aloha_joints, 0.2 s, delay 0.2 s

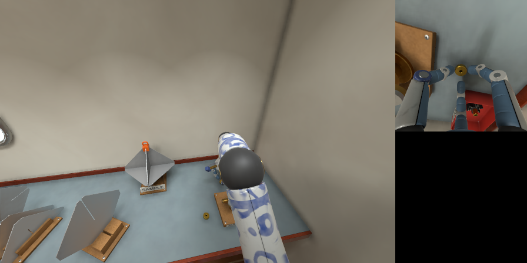R joints -31 40 -26 85 18 59 -3, 573 121 36, 0 -1 -100, 100 7 0, 32, tips 0 -23 147, 21 12 146, -21 12 146. Torso joints 423. Base. Camera 28 165 669, 83 13 -54, 16 -99 0
[-0.534, 0.695, -0.445, 1.479, 0.308, 1.038, -0.052, 0.22, 0.000, -0.023, 0.147, 0.021, 0.012, 0.146, -0.021, 0.012, 0.146, 0.423, 0.000, 0.000, 0.000]

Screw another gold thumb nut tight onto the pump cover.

[-0.532, 0.713, -0.436, 1.497, 0.316, 1.002, -0.054, 0.13, 0.000, -0.016, 0.147, 0.015, 0.009, 0.146, -0.015, 0.009, 0.146, 0.423, 0.000, 0.000, 0.000]
